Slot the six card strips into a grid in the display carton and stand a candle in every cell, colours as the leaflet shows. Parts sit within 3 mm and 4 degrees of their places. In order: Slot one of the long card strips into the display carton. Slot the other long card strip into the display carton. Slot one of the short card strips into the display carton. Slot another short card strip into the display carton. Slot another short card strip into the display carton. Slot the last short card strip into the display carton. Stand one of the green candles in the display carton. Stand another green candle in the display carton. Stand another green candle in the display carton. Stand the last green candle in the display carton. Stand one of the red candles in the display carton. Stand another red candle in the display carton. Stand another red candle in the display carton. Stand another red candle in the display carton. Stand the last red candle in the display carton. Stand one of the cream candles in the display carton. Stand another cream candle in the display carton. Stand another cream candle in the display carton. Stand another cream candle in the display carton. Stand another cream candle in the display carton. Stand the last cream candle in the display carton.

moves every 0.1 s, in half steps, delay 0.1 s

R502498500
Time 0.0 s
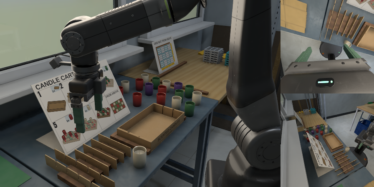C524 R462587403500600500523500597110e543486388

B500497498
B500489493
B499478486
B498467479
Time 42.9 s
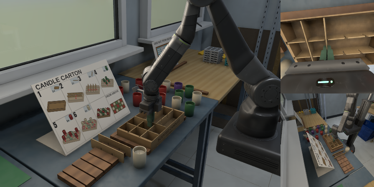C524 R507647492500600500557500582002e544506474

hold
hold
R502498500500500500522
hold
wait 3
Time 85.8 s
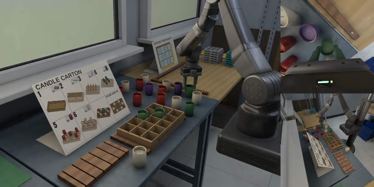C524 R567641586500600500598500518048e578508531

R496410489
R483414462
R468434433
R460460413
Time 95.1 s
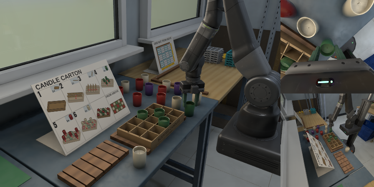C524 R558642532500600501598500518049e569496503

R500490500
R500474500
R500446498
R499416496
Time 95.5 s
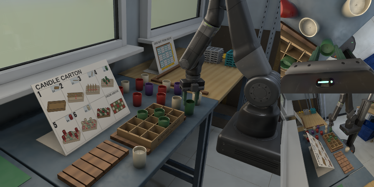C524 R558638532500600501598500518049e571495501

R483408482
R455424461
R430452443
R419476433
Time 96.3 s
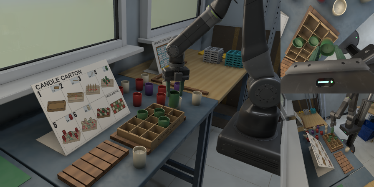C524 R532619512500600501598499518049e580487480

R414504428
R412504430
R417504435
R428504441
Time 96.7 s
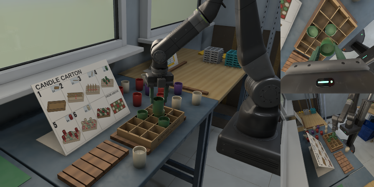C524 R513620496500600501598500518049e570490474

R446504455
R465502471
R482500486
R495500495
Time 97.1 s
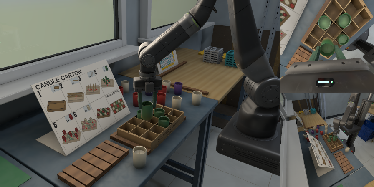C524 R502621488500600501598500518049e563493470

hold
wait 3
R504498503
hold
hold
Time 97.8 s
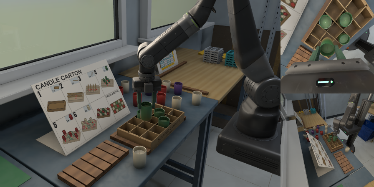C524 R502621487500600501598500518049e562494470

hold
R502512500
R502526500
R502536500
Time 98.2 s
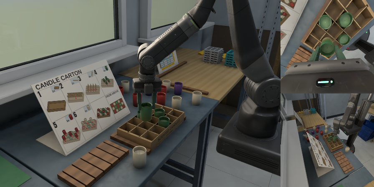C524 R502624488500600501598500518049e560495470

R502538500
R502538500
R502538500
R502542500
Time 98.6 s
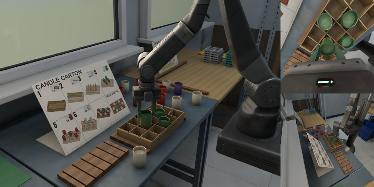C524 R502632488500600501598500518049e555498470

R502544500
R502534500
R504520501
R504508499
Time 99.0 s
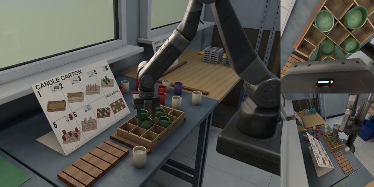C524 R502641488500600501598500518049e548503470

hold
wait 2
R502500500500500500516
hold
hold
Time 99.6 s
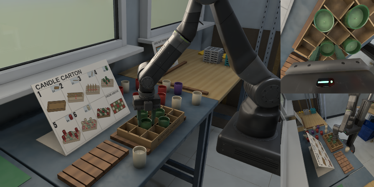C524 R502641487500600501598500518049e547503470

hold
R502498500
hold
R502490500
R502476500
R502450500
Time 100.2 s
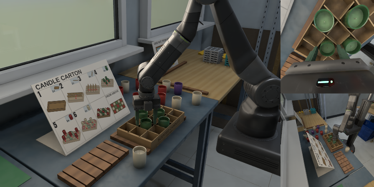C524 R502641487500600501598500518065e547503470

R502422500
R500418522500498500500
R493438558500494500500
R485468585498492500500
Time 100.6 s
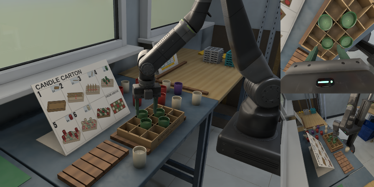C524 R502627489500600501598500518065e558496471

R481494598498492500500
R482510602500490500500
R484514603502490500500
R484514603502490500500
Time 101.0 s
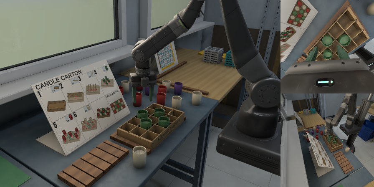C524 R498624510500600500597500525065e556498481

R482516602500490500500
R478516600500490500500
R472514599502492500500
R467512597502492500500
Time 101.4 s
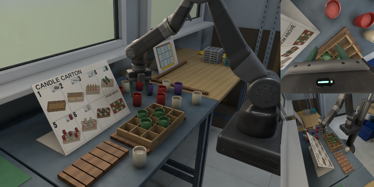C524 R493627532500600499595500533065e549505493

R461510596502492500500
R455510593502494500500
R450510590500494502500
R446508587500494502500
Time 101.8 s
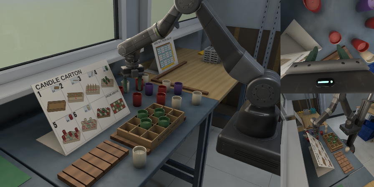C524 R485630554500600500593500538065e542516505

R443506584502496500500
R444506577502496500500
R451506564
R464502548500496502500
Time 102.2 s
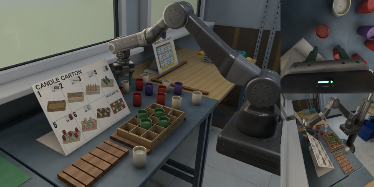C524 R472632572500600500591500541065e533532516

R477500532
R489500516
R497500505502500500500
hold
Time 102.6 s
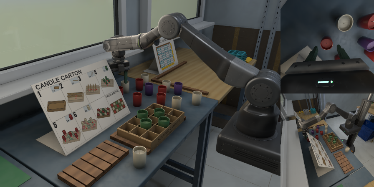C524 R466633580500600499590500543065e530542521

hold
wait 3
R501498496
hold
hold
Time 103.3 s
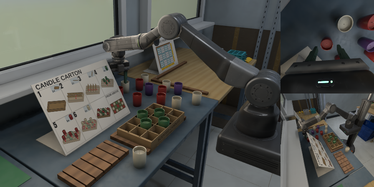C524 R466633580500600500590500543065e530542521

hold
R500508498
R498520498
R498532498
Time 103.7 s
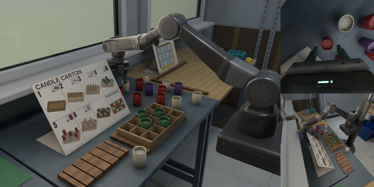C524 R466634580500600500590500543065e530542520

R500538498
R500532500
R502518500
R502508498
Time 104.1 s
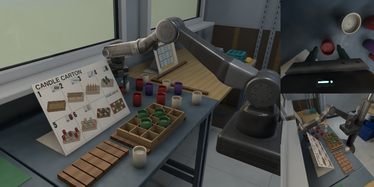C524 R465641580500600500590500543065e528546521

hold
hold
R502498498500500500476
hold
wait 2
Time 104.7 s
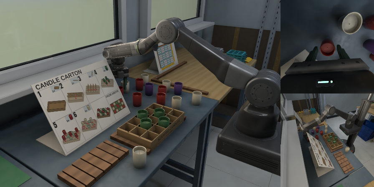C524 R465642580500600500590500543065e528547521

hold
hold
R500496500
R500482500
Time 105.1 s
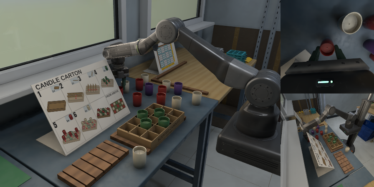C524 R465642580500600500590500543049e528547521

R502460498
R505430497
R508408491
R525412468500502500500
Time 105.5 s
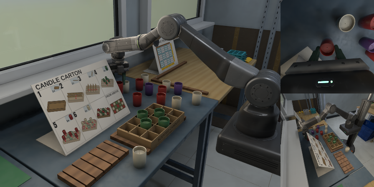C524 R466632580500600500590500543049e529543520

R544432441
R556458423500504500500
R563478417
R566492411500504498500
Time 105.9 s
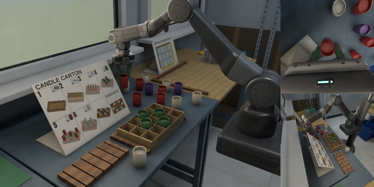C524 R475619566499600500591500541049e538524512

R564496411500504498500
R557498407498504500500
R550500402498506500500
R537500397500508500500
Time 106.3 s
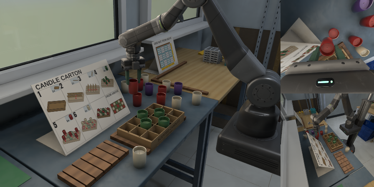C524 R488619546500600500592500538049e548509501

R523500394500508500500
R509500392498510500500
R495502391498510500500
R484502393500510500500
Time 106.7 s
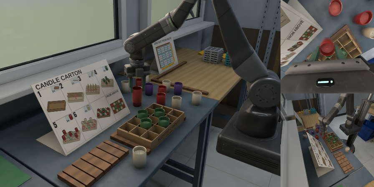C524 R492619523500600500595500531049e553501488

R478500396500510500500
R476500395498510500500
R475502397498512500500
R477502408500510502500
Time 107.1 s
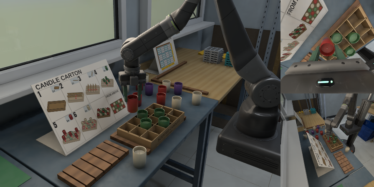C524 R486620500500600500597500524049e552500477

R483500423500508502500
R490500447498506500500
R494498468
R499498485
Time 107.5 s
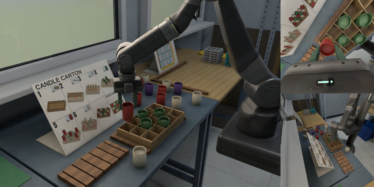C524 R483621485501600500598499518049e550501469

hold
hold
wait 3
R504496503
hold
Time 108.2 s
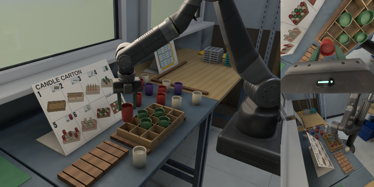C524 R482621484500600500598500518049e550501468

hold
hold
R502512500
R502528498500502502500
R502536498
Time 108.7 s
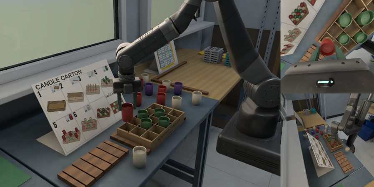C524 R482622484500600500598500518049e550501468

R504538499
R504538499
R502538500
R502542500
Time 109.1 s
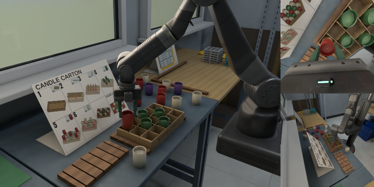C524 R483631483500600500598500517049e545505468

R504544501
R504534501
R502520500
R502506500
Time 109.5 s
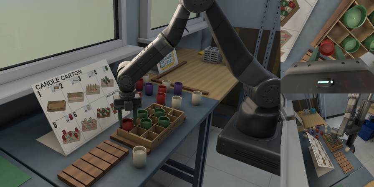C524 R482640483500600500598500517049e539510468

hold
hold
R502500500500500500515
hold
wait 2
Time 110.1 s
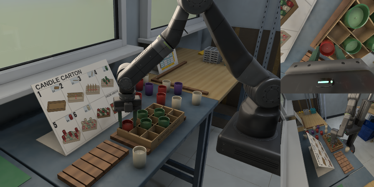C524 R482641483500600500598500517049e539510468

hold
R504498501
R504488501
R504472501
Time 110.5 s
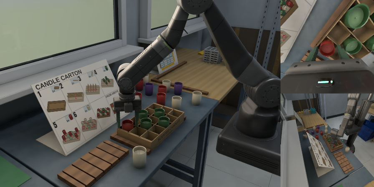C524 R482641484500600500598500517064e539510468

R503454515
R506440542
R508448571
R512470596
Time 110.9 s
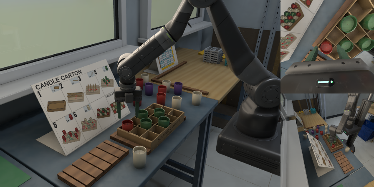C524 R483631490499600500598501517064e544506470

R511490608
R513500611
R513502611
R513502611
